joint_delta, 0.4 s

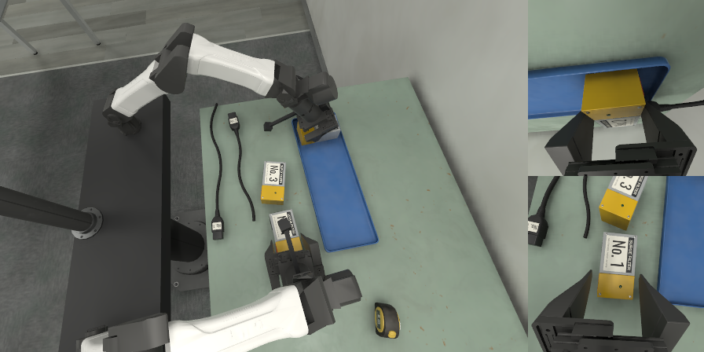R joints 6 44 75 60 60 92, 496 -131 81, -4 49 -87, 100 8 0, 75. L joints 11 57 57 33 98 11, 638 202 33, 56 3 -83, -4 100 1, 70. Camera 461 -201 723, 0 37 -93, 99 -14 -5

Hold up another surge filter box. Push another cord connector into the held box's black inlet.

R500500500500500500499 L500500500507500500505
